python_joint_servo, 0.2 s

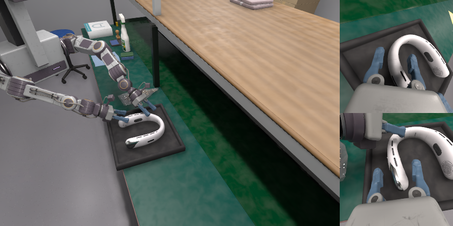R joints 97 -4 47 45 -1 -12 109, 616 78 72, 56 67 -49, 82 -53 21, 64. L joints 98 11 59 43 33 12 149, 688 184 73, 83 6 -56, 21 -96 20, 51. Torso joints 313. Base. Camera 1239 -387 757, -45 60 -66, 80 60 0
right.servo_j([1.697, -0.073, 0.821, 0.781, -0.023, -0.216, 1.910])
right.gripper.move(0.064)
left.servo_j([1.706, 0.190, 1.026, 0.759, 0.573, 0.212, 2.595])
left.gripper.move(0.051)
torso.move(0.313)
base.move(0.000, 0.000, 0.000)

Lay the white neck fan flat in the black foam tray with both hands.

right.servo_j([1.905, 0.086, 0.846, 1.115, 0.018, -0.144, 1.941])
right.gripper.move(0.072)
left.servo_j([1.877, 0.327, 1.082, 1.083, 0.719, 0.308, 2.672])
left.gripper.move(0.072)
